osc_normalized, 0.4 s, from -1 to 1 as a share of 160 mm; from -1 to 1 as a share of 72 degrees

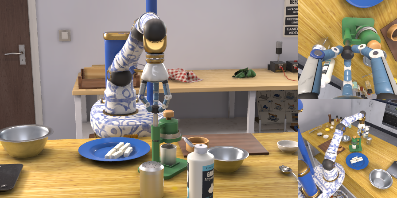R 626 108 235, 0 0 -100, -36 93 0, 24, tips 0 -19 146, 18 9 146, -17 11 146. Base. Camera 2168 -21 641, -97 7 -24, 7 100 -1

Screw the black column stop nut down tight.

[0.000, -0.002, -0.001, -0.001, 0.000, -0.658, 0.88, 0.000, 0.010, -0.007, -0.022, -0.008, -0.009, 0.015, -0.016, -0.013, 0.000, 0.000, 0.000]
